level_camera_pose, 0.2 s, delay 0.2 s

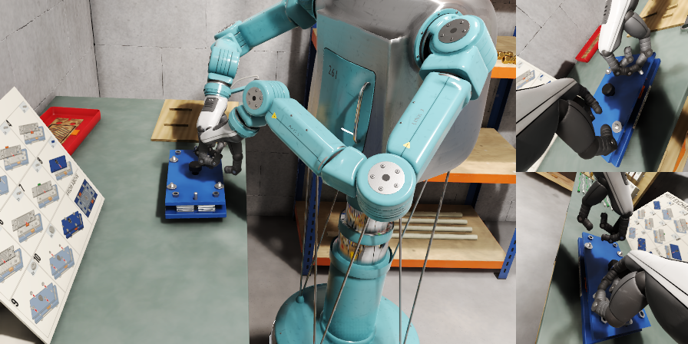R -70 565 1089, 15 99 -8, -47 0 -88, 0, tips 17 40 107, 19 52 108, 6 43 74. L -58 542 964, 0 100 0, 91 0 -40, 13, tips 17 -27 107, 17 -67 108, 6 -44 74. Base. Camera 635, 2 49 87, 100 -5 0
R483641522515599492453500412000t500500500i500500500m500500500 L486635491500600500591500460013t500500500i500500500m500500500 B500500500

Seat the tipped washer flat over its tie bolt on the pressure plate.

R481640522512599494455500411011t499485499i498516499 L486635491500600500591500460012m500500499
